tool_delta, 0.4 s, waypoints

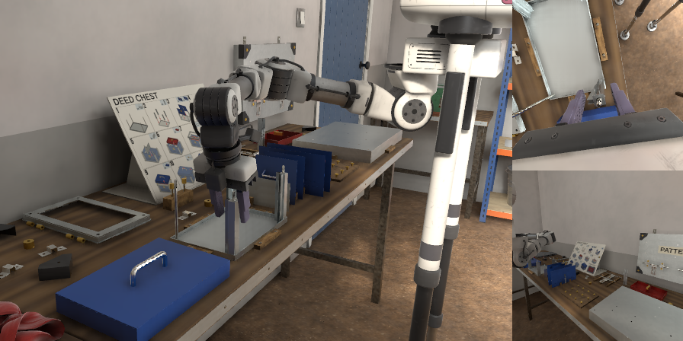R -39 348 889, 12 97 23, 88 1 -48, 47. Base. Camera 445, 1 28 96, 100 -2 0

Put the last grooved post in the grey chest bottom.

R502500493500500500501 B500500500
